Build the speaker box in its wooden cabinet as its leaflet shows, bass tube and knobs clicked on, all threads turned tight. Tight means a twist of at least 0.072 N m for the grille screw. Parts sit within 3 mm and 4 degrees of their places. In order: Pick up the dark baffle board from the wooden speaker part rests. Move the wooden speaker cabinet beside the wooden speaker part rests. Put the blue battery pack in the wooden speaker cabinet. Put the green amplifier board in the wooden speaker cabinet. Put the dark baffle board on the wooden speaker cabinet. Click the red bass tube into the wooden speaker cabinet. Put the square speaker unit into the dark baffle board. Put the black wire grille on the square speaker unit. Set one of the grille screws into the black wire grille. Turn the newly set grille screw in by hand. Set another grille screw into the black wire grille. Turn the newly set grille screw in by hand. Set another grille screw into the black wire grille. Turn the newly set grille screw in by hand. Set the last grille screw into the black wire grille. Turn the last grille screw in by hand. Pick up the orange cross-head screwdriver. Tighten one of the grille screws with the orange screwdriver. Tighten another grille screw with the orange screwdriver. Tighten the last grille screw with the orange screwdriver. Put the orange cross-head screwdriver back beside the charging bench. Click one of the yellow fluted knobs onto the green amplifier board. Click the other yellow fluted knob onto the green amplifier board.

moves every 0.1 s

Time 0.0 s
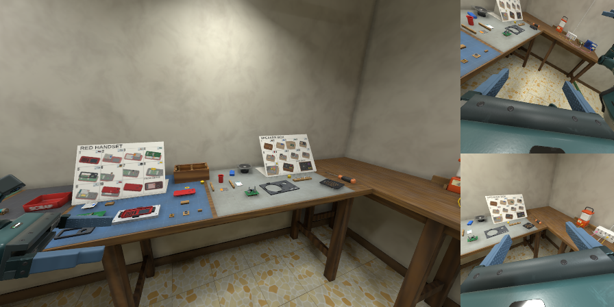C514 R627507314532517593592470474110e632568250 L442557313582532547553484417110e393606252 E499515

hold
R500498500 L500498500
R500494500e500494500 L500494500e500494500
R500488500e500489501 L500488500e501488499
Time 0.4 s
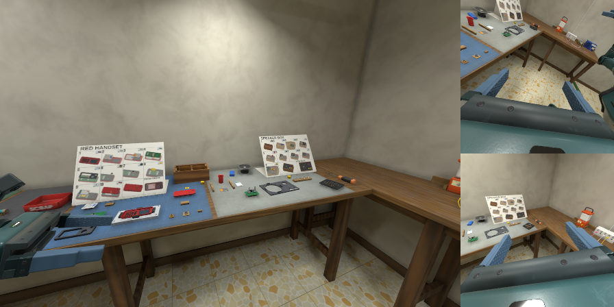C514 R627507314532517593592470474110e632568250 L442557313582532547553484417110e393606252 E499515

R500483500e499483501 L500483500e501482499
R500478500e501478499 L500478500e499478500
R500473500e502472497 L500473500e497475503
R500474500e502473498 L500474500e497475503
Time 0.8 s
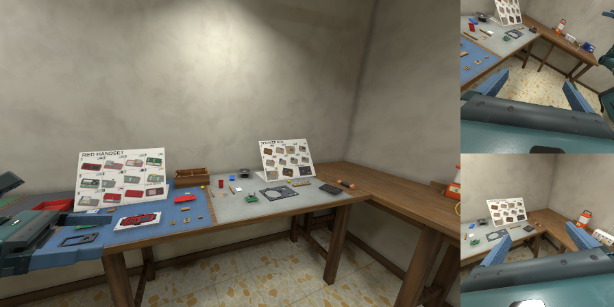C514 R627505314532517593592470474110e632568250 L442556313582532547553484417110e392606253 E499515

R500478500e501477499 L500478500e499478501
R500479500e500479500 L500479500e500479500
R500480500e499481501 L500480500e501480499
R500480500e499481501 L500480500e501480499
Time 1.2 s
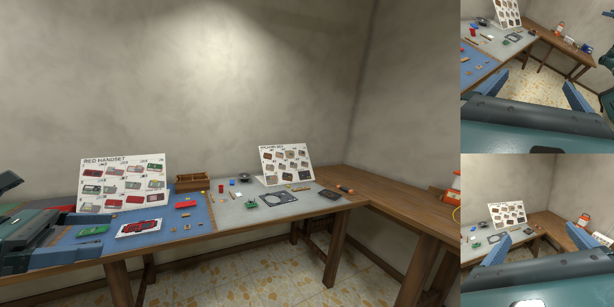C514 R627505314532517593592470474110e632567249 L442556313582532547553484417110e392605253 E499515

R500479500e500479500 L500479500e501480500
R500478500e500478500 L500479500e500479500
R500479500e500479500 L500479500e500479500
R500480500e500480500 L500479500e500479500
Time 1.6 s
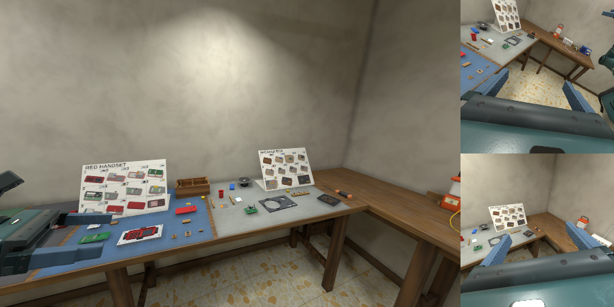C514 R627505314532517593592470474110e632567249 L442556313582532547553484417110e392606253 E499515

R500479500e500479500 L500478500e500479500
R500478500e500479500 L500479500e500479500
R500480500e500480500 L500480500e501480500
R500480500e500480500 L500480500e501480500
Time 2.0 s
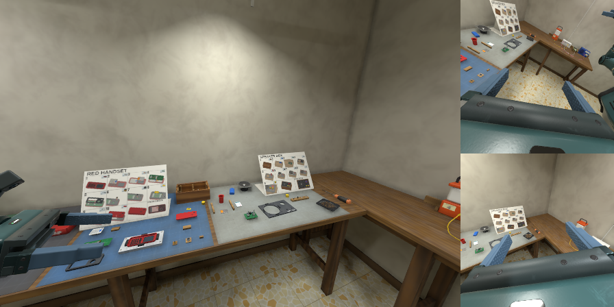C514 R627505314532517593592470474110e632567249 L442556313582532547553484417110e392606253 E499515

R500480500e499481501 L500480500e501480499
R500483500e498485503 L500484500e502482497
R500489500e497491504 L500489500e503488496
hold
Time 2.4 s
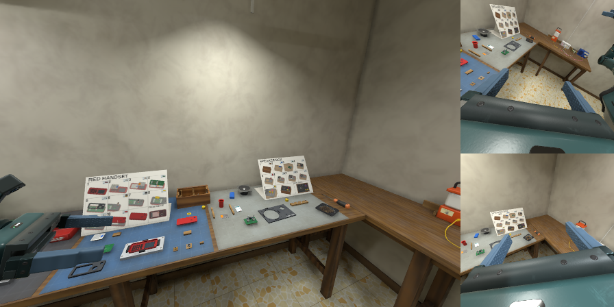C514 R627507314532517593592470474110e632569250 L441558313582532547553484417110e393606252 E499515

hold
hold
hold
hold
E500501
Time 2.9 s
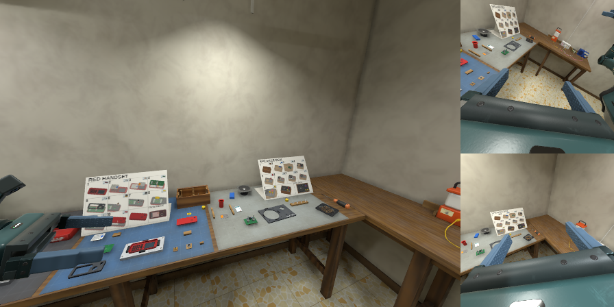C514 R627507314532517593592470474110e632568250 L442557313582532547553484417110e393606252 E499515

E500516
E501544
E502575
E503594
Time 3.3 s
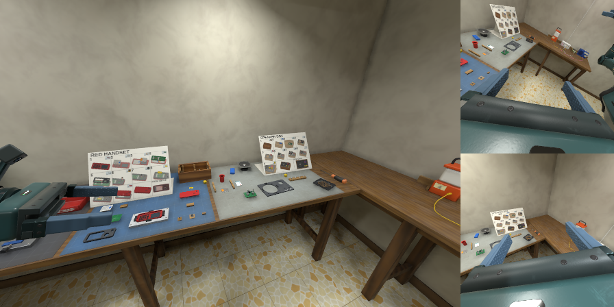C526 R628503313532517593592470474110e632564250 L442553314583532546553484417110e393601253 E500526

E502593
E502569
hold
hold
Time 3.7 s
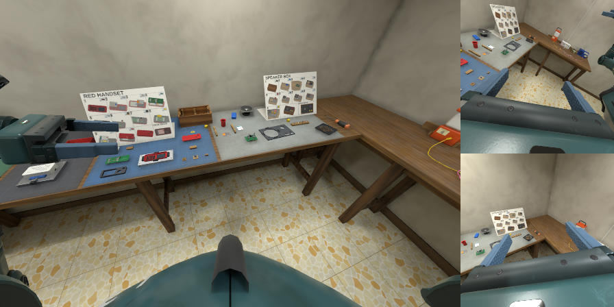C541 R629496314533517593591470473110e632558251 L443547316583532545552484416110e393595256 E500542

hold
hold
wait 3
B501499500
B502497501
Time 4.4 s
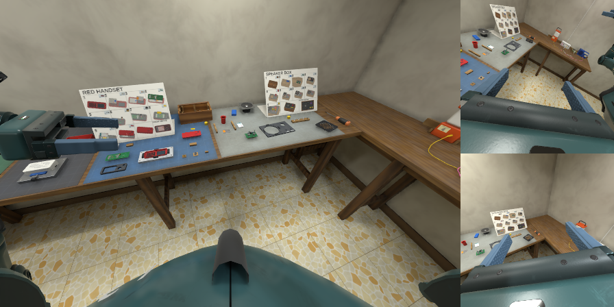C542 R629496314533517593591470472110e632557251 L443547317583532545552484416110e393595257 E500543

B505495502
B507492502
B510489503
B512486504
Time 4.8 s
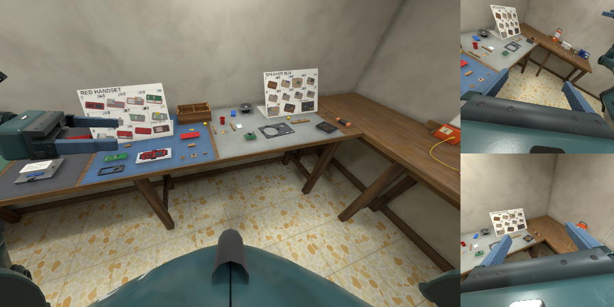C542 R629496314533517593591470472110e631557250 L443547317583532545552484416110e393595256 E500543

B514483505
B516481505
B519478506
B521476507
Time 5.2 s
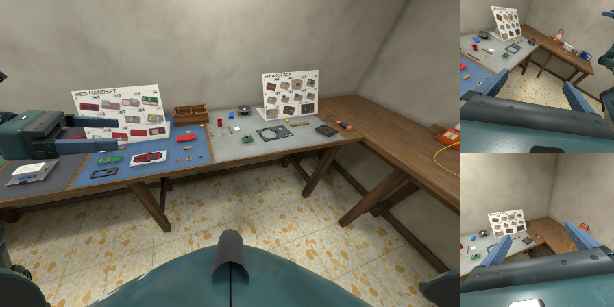C542 R629496314533517593591470472110e631557249 L443547317583532545552484416110e392595256 E500543

B522474507
B524472508
B526470509
B528469509
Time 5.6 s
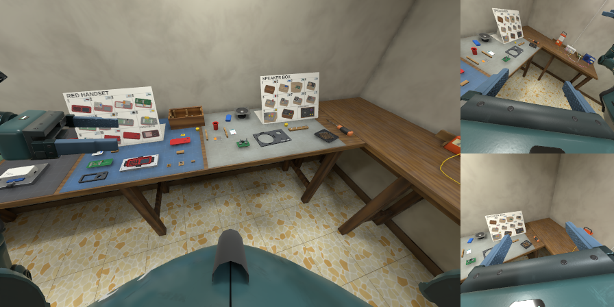C542 R629496314533517593591470472110e630557249 L443547317583532545552484416110e392595256 E500543

B529467509
B530465510
B532463510
B533463510
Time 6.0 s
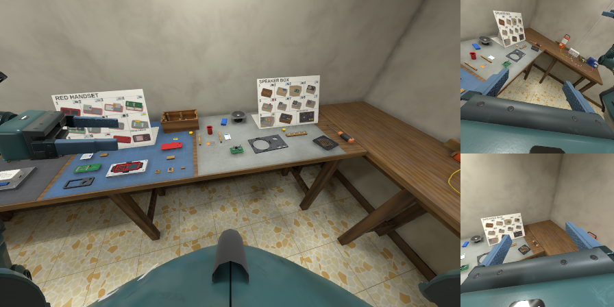C542 R629496314533517593591470472110e630557248 L443546317583532545552484416110e391595255 E500543

B534462511
B534461512
B534460512
B535460511
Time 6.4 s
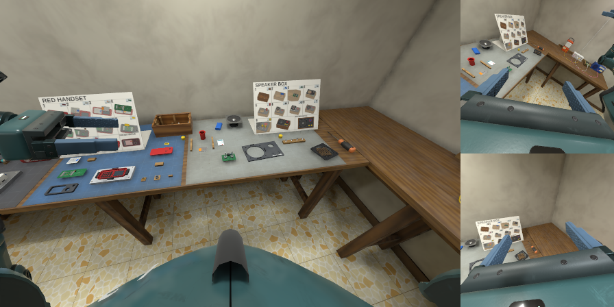C542 R629496314533517593591470472110e630557248 L443547317583532545552484416110e391595255 E500543

B535460511
B535460511
B535460511
B535460511
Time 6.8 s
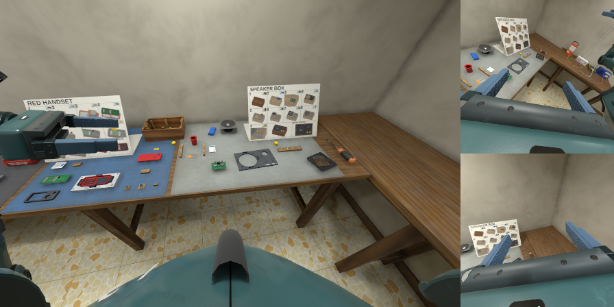C542 R629496314533517593591470472110e630557248 L443547317583532545552484416110e391595255 E500543

B534461511
B533462511
B533463511
B532464511
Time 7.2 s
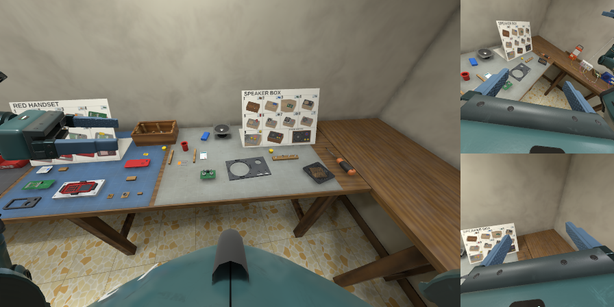C542 R629496314533517593591470472110e630557248 L443547317583532545552484416110e391595255 E500543

B530465510
B529467509
B528468509
B526470509
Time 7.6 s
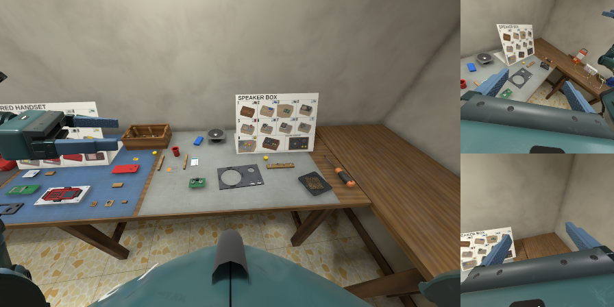C542 R629496314533517593591470473110e630557249 L443547317583532545552484416110e392595255 E500543

B524472508
B522474507
B520476506
B518479506
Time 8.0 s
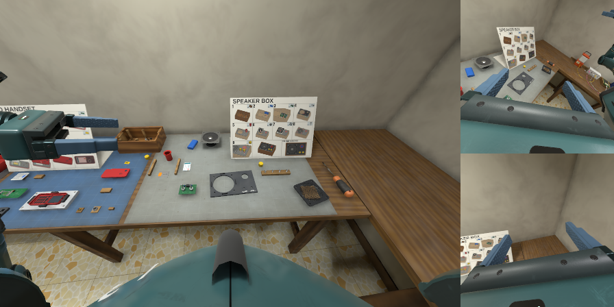C542 R629496314533517593591470473110e631557249 L443547317583532545552484416110e392595256 E500543

B517481506
B514484505
B512487504
B509489503
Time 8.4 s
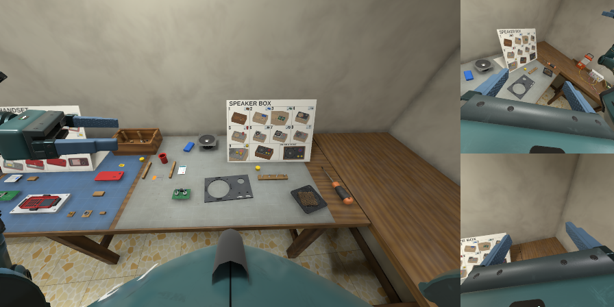C542 R629496314533517593591470473110e631557250 L443547317583532545552484416110e393595256 E500543

B507491502
B505494501
hold
hold
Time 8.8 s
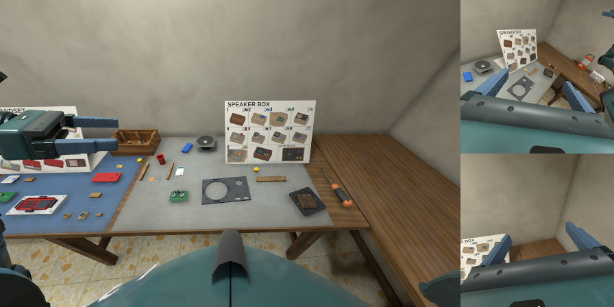C543 R629496314533517593591470473110e632557250 L443547317583532545552484416110e393595256 E500543

hold
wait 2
R500500500
hold
hold
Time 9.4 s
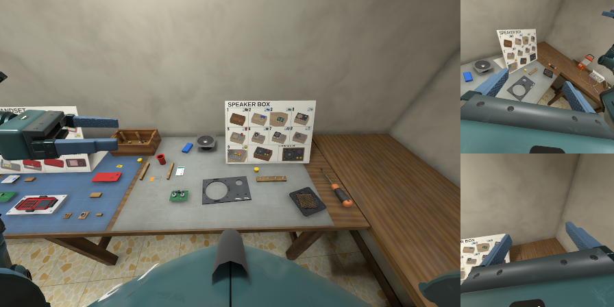C542 R629496314533517593591470473110e632557251 L443547317583532545552484416110e393595257 E500543

hold
R489512504494498503460
R477525507488496506460
R467535510486496506460
R463539512486496505467
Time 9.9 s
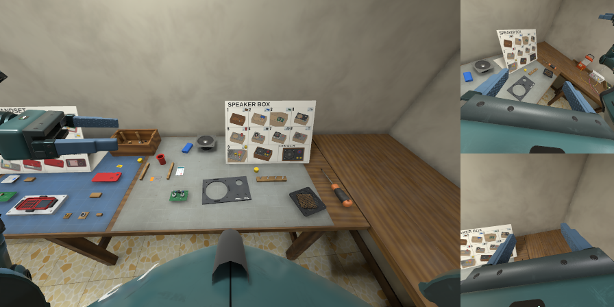C542 R620505317528531591594473480087e633555249 L443547317583532545552484416110e393595257 E500543

R461542513487496505500
R460542512488496505500
R460541512488496504500e503488497
R461539512488496504500
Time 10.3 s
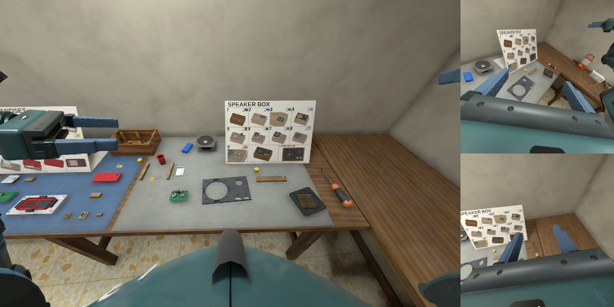C542 R603522322521548585597476490063e634551248 L443546317583532545552484416110e393595257 E500543

R463540511489496504500e501485503
R464539510490497504500e495504524
R462539512490496504500e488515539
R461539513490496503500e486512538
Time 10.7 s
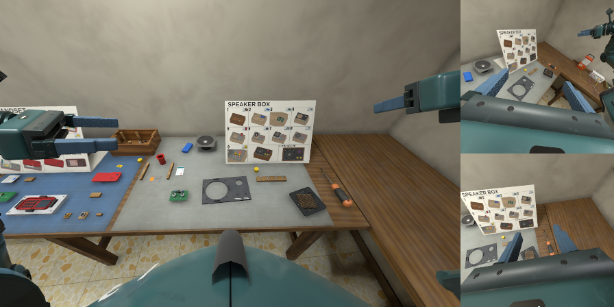C542 R587539328513562577598480499063e632550256 L443546317583532545552484416110e393595257 E500543

R460539512489496502500e486508535
R461539511489497502500e484506534
R461540512490497502500e485506530
R461540511490497502500e483507529
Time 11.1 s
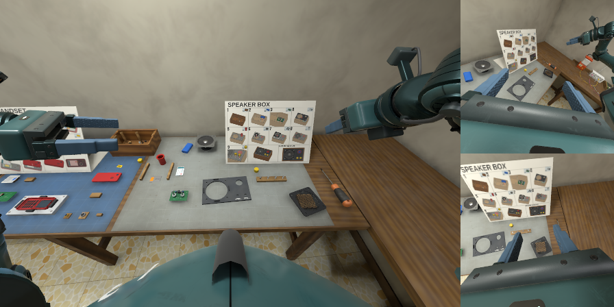C542 R570556333508573568598483506063e626554270 L443547317583532545552484416110e393595256 E500543

R461539511489496502500e479512530
R461539511489496502500
R462540511490497501500e475515527
R462540511490497501500e476509524
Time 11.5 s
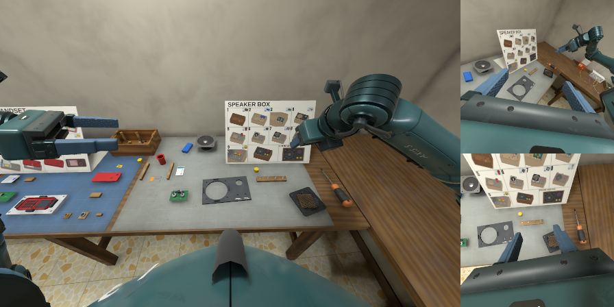C542 R553573338503583556598487513063e615559283 L443546317583532545552484416110e393595257 E500543

R462539511490497501500e474510523
R461539511489496501500
R462539511489496501500
R462539511489497501500
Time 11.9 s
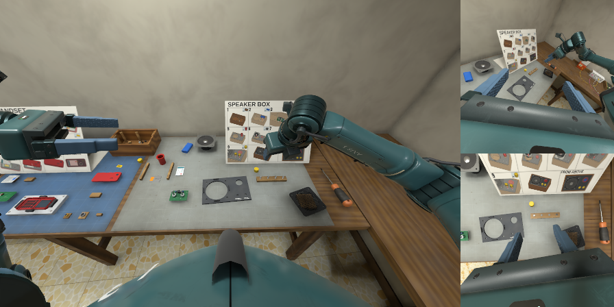C542 R536589343500591542597490520063e603565293 L443546317583532545552484416110e393595257 E500543

R462539510489497501500
R462539511490496500500
R463539511489496500500
R463539510488496500500
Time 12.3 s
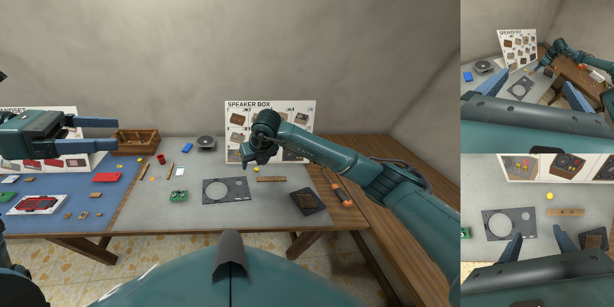C542 R520606348499597526596494526063e587570299 L443546317583532545552484416110e393595257 E500543

R464539510488496500500
R465539510488496500500
R471535507487496499500
R478528505488496499500
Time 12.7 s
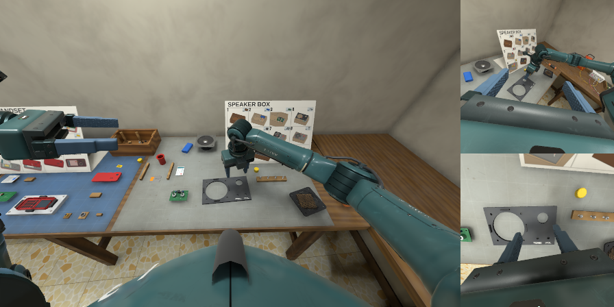C542 R506623351500600507594498533063e568573303 L443546317583532545552484416110e393595257 E500543

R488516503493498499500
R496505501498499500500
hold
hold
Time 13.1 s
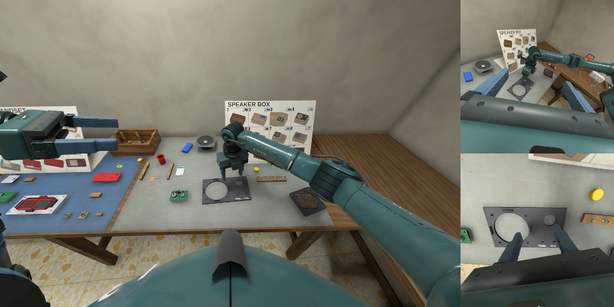C542 R503627352500600500594500535063e562573304 L443546317583532545552484416110e393595257 E500543

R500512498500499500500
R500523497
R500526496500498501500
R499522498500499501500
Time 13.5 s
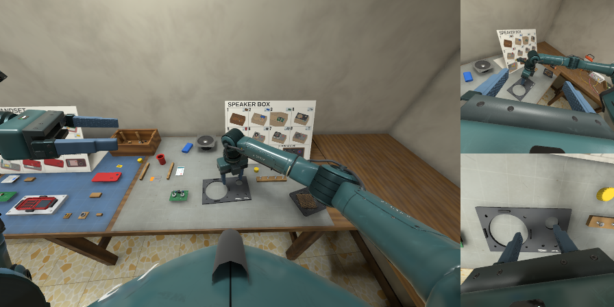C542 R502634351500600500593500537063e562576303 L443546317583532545552484416110e393595257 E500543

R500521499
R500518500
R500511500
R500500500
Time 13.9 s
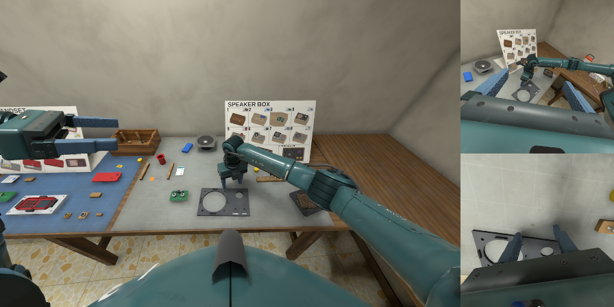C542 R502640351499600500593501537063e561578302 L443546317583532545552484416110e393595257 E500543

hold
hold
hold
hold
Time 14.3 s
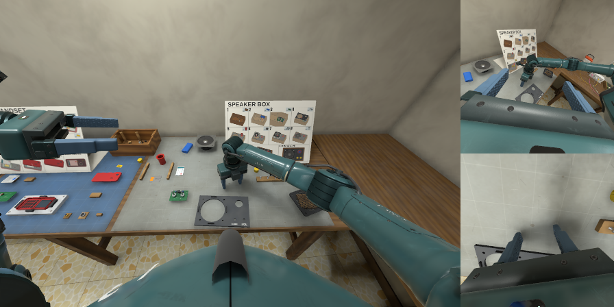C542 R502640350500600500593500537063e560578302 L443546317583532545552484416110e393595257 E500543

R500485499
R499470494500501500500
R498466481500504500500
R498473466499506500500
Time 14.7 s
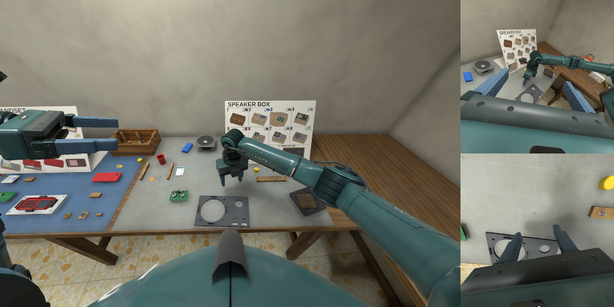C542 R502629345499600500594500534063e564576303 L443546317583532545552484416110e393595257 E500543

R497487455499507499500
R496500452499507499500
R497512461499506499500
R498517473499505500500
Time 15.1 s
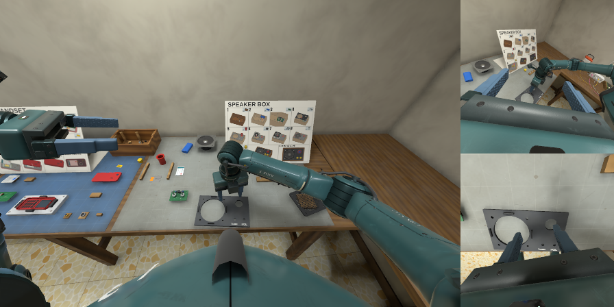C542 R500630328500600500597500525063e570581299 L443546317583532545552484416110e393595257 E500543

R499512486
R500504495500501500500
hold
R500501500
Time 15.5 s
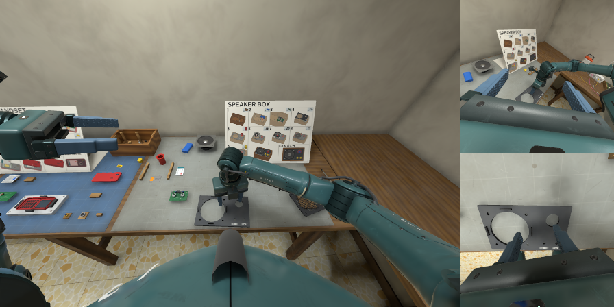C542 R500632326500600500597500523063e571583297 L443546317583532545552484416110e393595257 E500543

R500502501
R500510501500499500500
R500519502500498500500
R500523501
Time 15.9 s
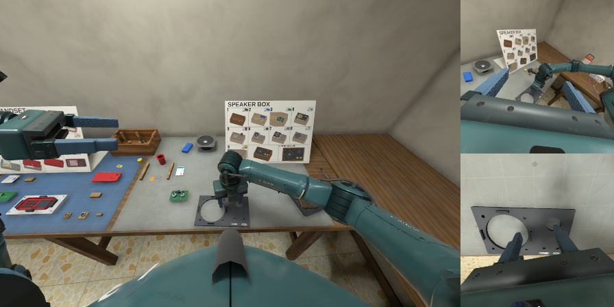C542 R500637326500600500597500524063e571584297 L443546317583532545552484416110e393595257 E500543

R500520501
R500512500
hold
hold
R500501500500500500460
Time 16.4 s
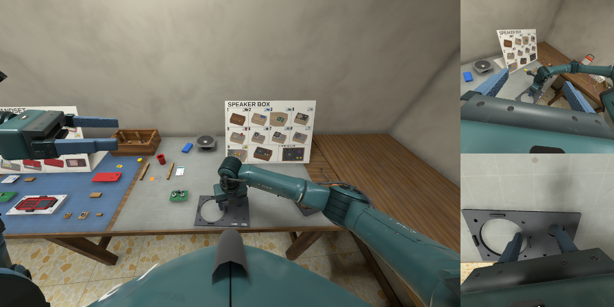C542 R500641326500600500597500525063e570586296 L443546317583532545552484416110e393595257 E500543

R500500500500500500460
R500500500500500500460
R500500500499500500460
R500500500499500500460
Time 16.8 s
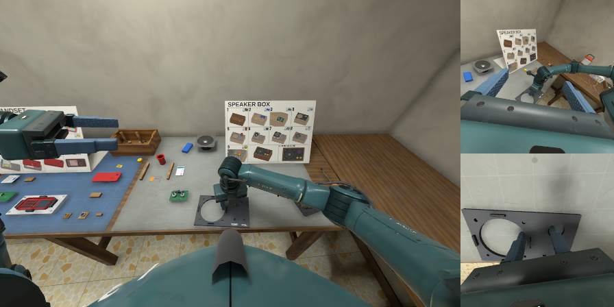C542 R500641326500600500597500525046e570586296 L443546317583532545552484416110e393595257 E500543

R500500500500500500490
R500501500500500500490
R500500500500500500490
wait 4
R506487500 L494511511499494504460
R513474501 L487522523497488507460
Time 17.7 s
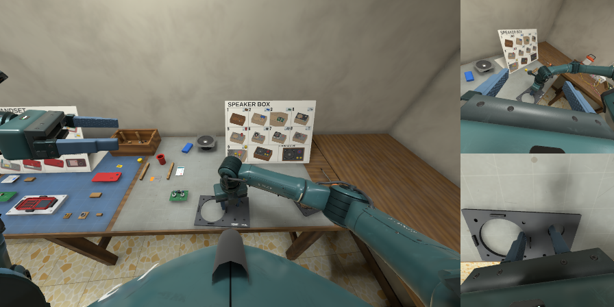C542 R501640326500600500597500524046e571585296 L442548318581534548555485418109e393595256 E500543

R527470503e525492500 L483531531496485509460
R540473503 L480536535496485509460
R547476503 L479538536496486508460
R548477503 L478538536495486507460
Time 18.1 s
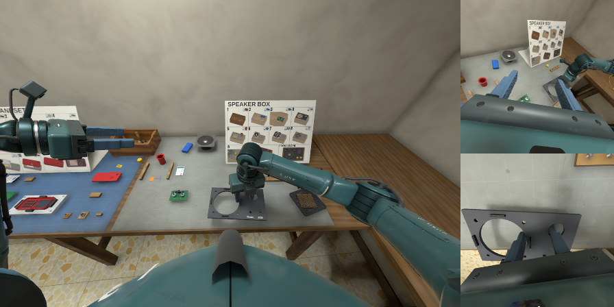C542 R516628327500600500597500524046e585581294 L434562333565547560572488432073e392595252 E500543

R549479503 L478539536495486507460
R550479503 L478539535495486507500e504502503
R550480504 L479540534494486507500
R549481504 L481539532494486506500
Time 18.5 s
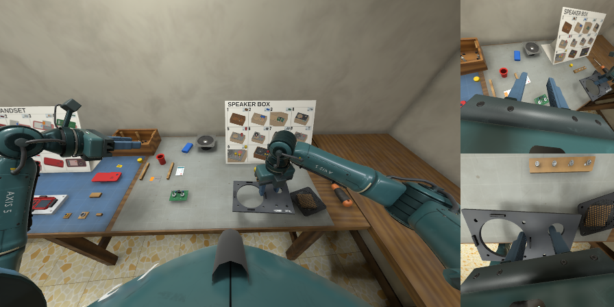C542 R538619329500600500597500524046e601574288 L425579347547558567585491448037e393596253 E500543

R549482503 L484535525494487505500
R550482503500500500500 L488529516495489504500
R551483503 L494516508497494503500
R551484504
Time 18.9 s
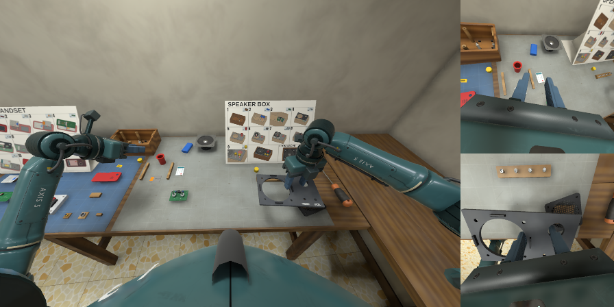C542 R559611330500600500597500525046e615567279 L420591355533565569592493462033e394596255 E500543

R551485504
R549487503 L500500500
R541492503
R531498503
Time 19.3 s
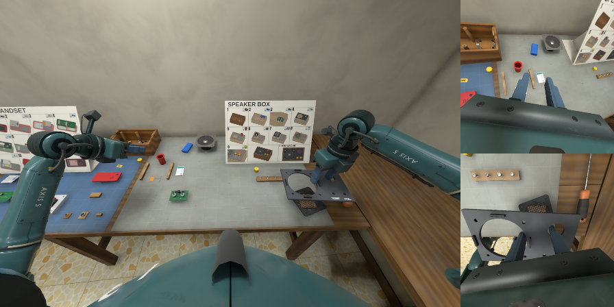C542 R579606331500600499597500525046e624560270 L420591355533565569592494462033e394596255 E500543

R518501502
hold
hold
hold
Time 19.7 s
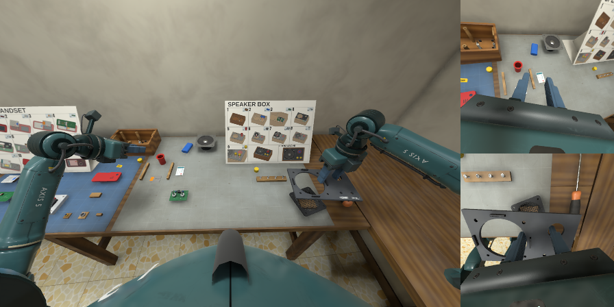C542 R584607332500600499597500525046e625559268 L420591355533565569592494462033e394596255 E500543

B504501500
B515503500
B530507500
R500501502500500500500 B543510500
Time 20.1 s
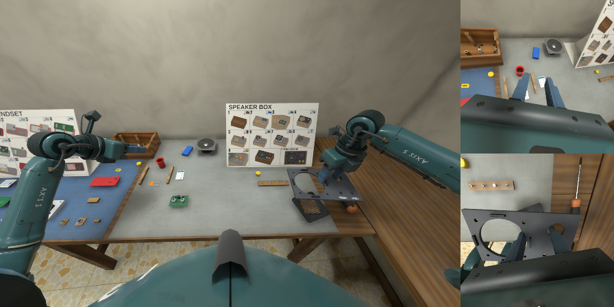C542 R584607332500600500597500525046e625559267 L420591355533565569592494462033e395596253 E500543

B552512500
B556512500
B553512500
B545510500
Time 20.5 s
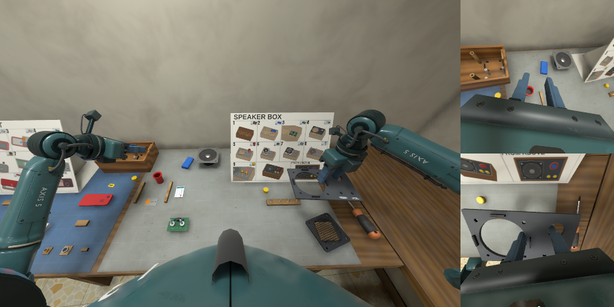C543 R584607331500600499597500525046e626559265 L420592355533565568592494462033e395596252 E500543

B532507500
B517504500
hold
hold
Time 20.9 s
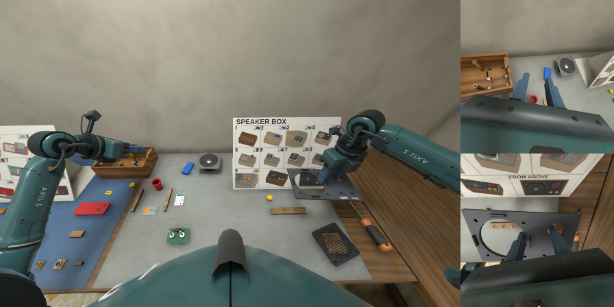C543 R584607332500600499597500525046e625559268 L420592355533565568592494462033e394596255 E500543

hold
hold
hold
hold
hold
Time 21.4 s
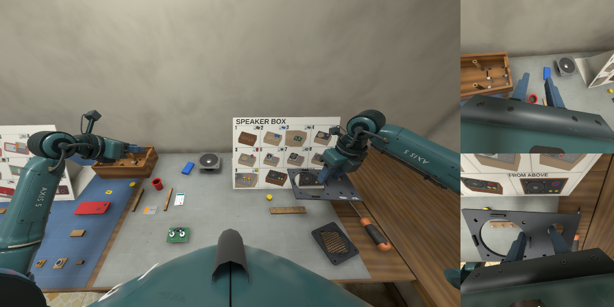C542 R584607332500600500597500525046e625559268 L420591355533565569592494462033e394596255 E500543

Le491493497
Le477481492
Le469471490
Le469467490
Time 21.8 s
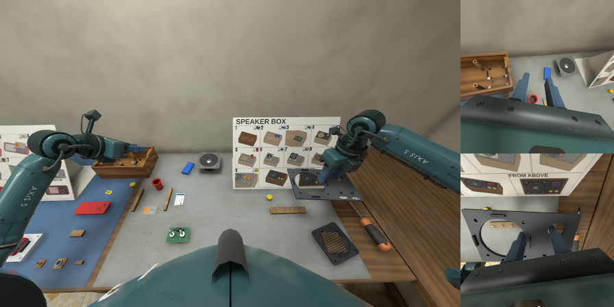C542 R584607332500600500597500525046e625559268 L420591355532565569592494462033e386589252 E500543

Le472465492
Le475463494
Le478463495
Le481463497
